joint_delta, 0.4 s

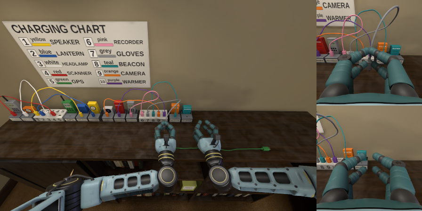R joints 59 60 -111 125 132 79 26, 498 -204 109, 100 1 -1, 1 -100 0, 13, tips 19 -14 131, 19 15 131, -19 14 131, -19 -15 131. L joints 32 13 -83 99 123 82 -1, 497 -29 105, 100 1 0, 1 -100 0, 0, tips 19 5 129, 19 -5 130, -19 -11 131, -19 11 131. Torso joints 867. Base. Head 0 43. Camera 136 -1 572, 73 0 -68, 0 -100 0

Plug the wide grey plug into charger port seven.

R500496501500502502497501i500500500m500500499r500500500 L499504500503500500501500t500475483i500536471m500540470r500460471 B502407501 E500500
